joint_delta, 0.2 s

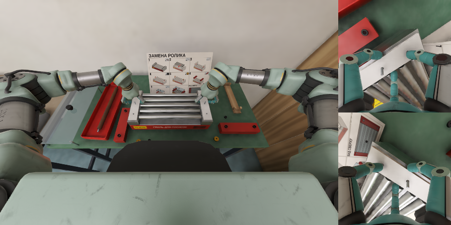R joints 83 42 -99 105 -137 85 42, 535 -210 127, 25 0 -97, -97 -1 -25, 59, tips 0 -36 138, 32 21 138, -32 21 138. L joints 80 41 -95 105 -140 89 42, 532 199 126, 24 0 -97, 97 0 24, 58, tips 0 36 138, 31 -20 138, -32 -20 138. Torso joints 439. Base. Head 0 57. Camera 96 0 660, 54 0 -84, 0 -100 0

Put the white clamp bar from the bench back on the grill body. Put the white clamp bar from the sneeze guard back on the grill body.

R513503501510506513497501i500502501m500501501 L518503503509511515493501t500500500i500501500m500500500 B500500500 E500500
